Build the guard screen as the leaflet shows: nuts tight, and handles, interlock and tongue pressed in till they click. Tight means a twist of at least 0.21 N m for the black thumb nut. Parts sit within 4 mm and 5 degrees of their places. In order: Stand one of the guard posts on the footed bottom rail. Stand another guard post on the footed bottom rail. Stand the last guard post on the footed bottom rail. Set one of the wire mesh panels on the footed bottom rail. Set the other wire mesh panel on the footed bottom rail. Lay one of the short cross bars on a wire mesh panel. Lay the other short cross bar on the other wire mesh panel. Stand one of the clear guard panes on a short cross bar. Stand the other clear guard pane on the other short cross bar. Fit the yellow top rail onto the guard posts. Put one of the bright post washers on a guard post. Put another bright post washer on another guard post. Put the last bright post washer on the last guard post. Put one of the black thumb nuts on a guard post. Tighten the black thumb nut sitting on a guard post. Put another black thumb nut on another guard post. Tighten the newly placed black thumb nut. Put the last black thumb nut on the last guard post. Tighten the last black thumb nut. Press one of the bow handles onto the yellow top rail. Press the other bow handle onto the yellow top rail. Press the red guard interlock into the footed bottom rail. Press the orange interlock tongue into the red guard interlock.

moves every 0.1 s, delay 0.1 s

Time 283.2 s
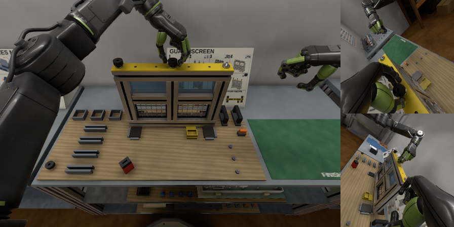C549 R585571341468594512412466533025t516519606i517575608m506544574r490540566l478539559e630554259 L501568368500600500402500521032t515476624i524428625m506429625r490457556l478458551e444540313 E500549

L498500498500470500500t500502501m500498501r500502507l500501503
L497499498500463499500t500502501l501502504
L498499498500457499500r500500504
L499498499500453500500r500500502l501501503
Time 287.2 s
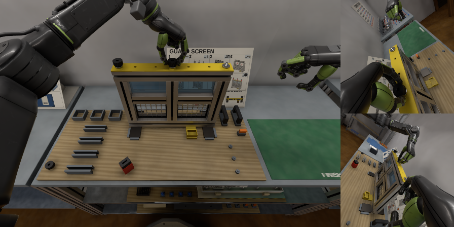C549 R585571341468594512412466533025t516519606i517575608m506544574r490540566l478539559e629554259 L501569368500600500400500500025t515474624i524434626m506434625r489457556l478459551e435541313 E500549

L498499498500524500500t499496499i499503499m500502499
Lt501501500i500499500m500499500r500501500
L498498498t501502500i500497500m500497500
L498498498500500500500t500504500i500495500m500495500
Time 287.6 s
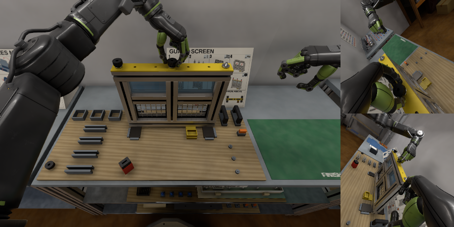C549 R585571341468594512412466533025t516519606i517575608m506544574r490540566l478539559e629554259 L500569368500600500402500521029t516475624i524432626m506432625r490458556l478459551e443540313 E500549

Lt500505500i500494500m500494500r500501503l500501503
Lt500503500i500496500m500496500r500501504
Lt500501500i500499500r500501508l501502506
L499500498500499500500l501501504
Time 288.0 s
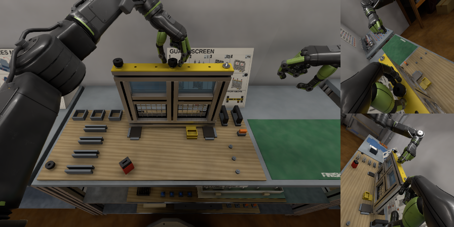C549 R585571341468594512412466533025t516519606i517575608m506544574r490540566l478539559e629554259 L501569368500600500402500522038t515479624i524426626m506427625r490459560l478460554e444540313 E500549

L499500498500488500500l501500502
L498499499500474500500r500500502l500500502e465504498
L497499498500466500500r500500502
L498498498501460500500
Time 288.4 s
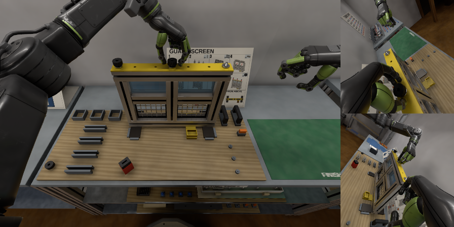C549 R585571341468594512412466533025t516519606i517575608m506544574r490540566l478539559e629554259 L500569368499600499401499490037t515479624i524427626m506427625r490459565l478461558e432541312 E500549

L499499498501455500500l501500502
L500498499500452499500
L500499499500452499500e490479493
L499499499500453499500
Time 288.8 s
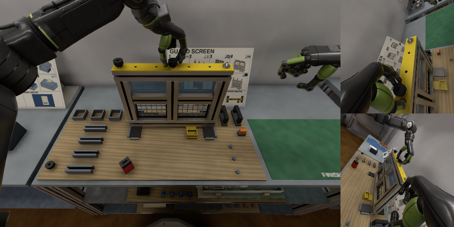C549 R585571341468594512412466533025t516519606i517575608m506544574r490540566l478539559e630554259 L501569368499600500424499435037t515479624i524427626m506427625r490459566l479461560e423538310 E500549

L499499499500452500500
L499499499500450500500
L499499499501449500500e532479500
L499499498501449500500
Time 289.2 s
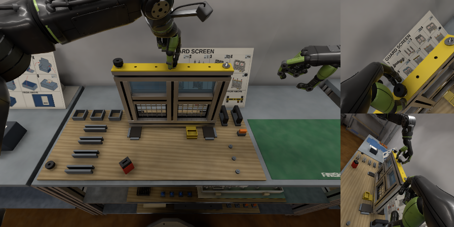C549 R585571341468594512412466533025t516519606i517575608m506544574r490540566l478539559e630554259 L501569368500600499485499401037t515479624i524427626m506427625r490459566l479461560e427528309 E500549

L499498498500448500500
L499499498499448500500
L499499498499449500500e557500499
L500500497500453500500t500490500i499506500m500511500
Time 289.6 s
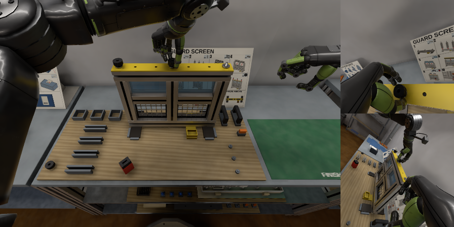C549 R585571341468594512412466533025t516519606i517575608m506544574r490540566l478539559e629554259 L500569368500600500558500418037t515479624i524427626m506427625r490459566l479461560e444523309 E500549

L500499497500459500500
L499500497499464500500t499500500i500506500m500505500
L498500498499473500500t500503499i500506499
L498500498500487500500t501493498i500502499m500504498l500500499
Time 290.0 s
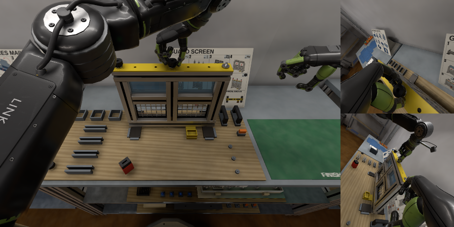C549 R584571341468594512412466533025t516519606i517575608m506544574r490540566l478539559e629554259 L500569368500600500595500468028t514477625i524434626m506433626r490459566l479461560e469528307 E500549

Lt502487498i499503499m500507498r500500497l500500498
Lt501486498i499504499m500507498l500500497
Lm500507498r500500497
L498499498500508500500r500500497l501499497
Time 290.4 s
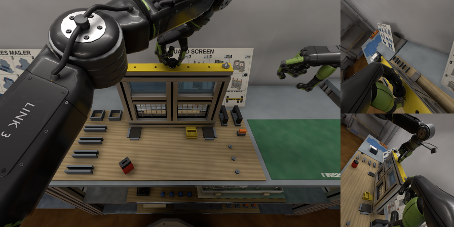C549 R584571341468594512412466533025t516519606i517575608m506544574r490540566l478539559e629554259 L500569368500600500595500470025t515474625i524435625m506434626r490459563l479461557e470528306 E500549

L498499498500522500500i499505498r500500497
L498499498500532500500t500488497m500508497r500500497l501499498e462487505
L498499499500539500500t500487497r500500497l500500498
L498499499500547500500l500500498
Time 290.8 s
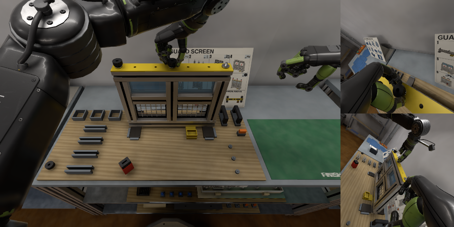C549 R584571341468594512412466533025t516519606i517575608m506544574r490540566l478539559e629554259 L500569368500600500579500439024t516474625i523435625m506434626r490459560l479460554e459525308 E500549

L498499499500552500500r500499497l500500498
L498499499500554500500l500499498e450502500
L498499499500554500500
L498499499500554499500
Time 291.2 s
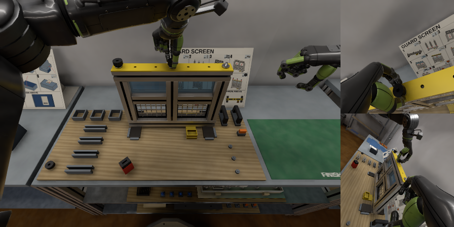C549 R585571341468594512412466533025t516519606i517575608m506544574r490540566l478539559e629554259 L501569367499600500505500400024t516474625i523434625m507434626r490459557l478459552e432525309 E500549

L498499499499553499500t498486496r500499499l500499499e467521500
L498498499500551499500
L498498499500549499500
L498498499500548499500
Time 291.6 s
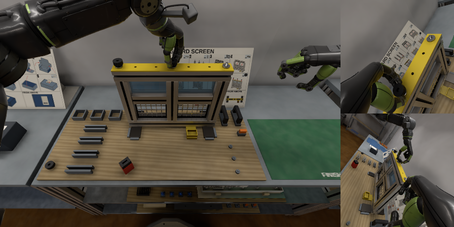C549 R585571341468594512412466533025t516519606i517575608m506544574r490540566l478539559e630554259 L501569367499600499442499419024t516473624i523434625m507434626r490458556l478458551e423531308 E500549

L499498499500544499500t498491498i500505499m500506498r500499500
L499498499500528499500t499497499i500502499m500502499r500499500e510508504
L499498499500511499500t499501500i500499500m500499500r500501500
Lt498503500i500497500m500497500r500501500
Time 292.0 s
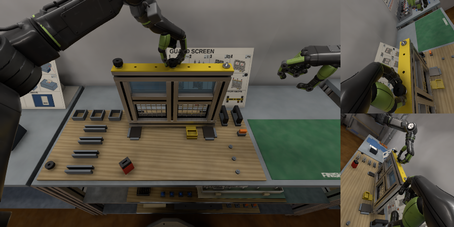C549 R585571341468594512412466533025t516519606i517575608m506544574r490540566l478539559e630554259 L501569367499600500409499458026t518474624i524432625m506433626r490457556l478458551e424538310 E500549

Lt498505500i500495500m500495500
Lt498505499i500494500m500494499r500501504l500502504
Lt499503500i500498501l500501503
Lm500498500r500501507l501502506
